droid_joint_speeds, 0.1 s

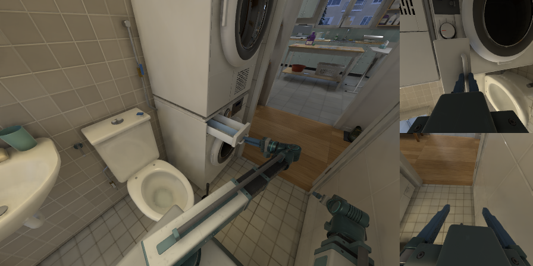R joints 4 11 2 0 -45 0, 630 -208 653, 70 -4 -71, -7 -100 0, 80. L joints -16 92 121 -76 -103 4, 649 235 766, 3 97 -24, 0 -24 -97, 10. Torso joints 333. Camera 26 56 1295, 59 51 -63, 65 -76 0

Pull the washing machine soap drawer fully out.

[0.01, -0.002, 0.000, 0.01, 0.01, -0.01, 0.00, 0.00, 0.000, 0.000, 0.00, 0.00, 0.00, 0.70, 0.000]
